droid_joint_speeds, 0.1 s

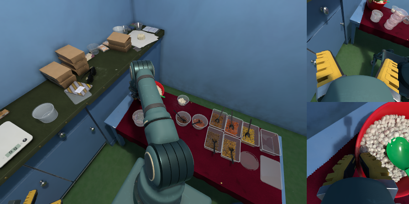R joints 43 65 -9 71 129 -10 24, 506 -638 99, 23 -32 -92, -41 -89 21, 6. L joints 48 56 32 125 41 12 34, 441 99 247, 17 -79 -59, -97 -23 2, 87. Torso joints 25. Camera 46 -67 917, 30 -55 -78, -88 -47 0

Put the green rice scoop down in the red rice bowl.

[0.19, -0.17, 0.10, 0.38, -0.34, 0.41, -0.39, 1.00, 0.01, 0.00, 0.00, 0.00, 0.00, 0.01, 0.00, 0.00, 0.000]
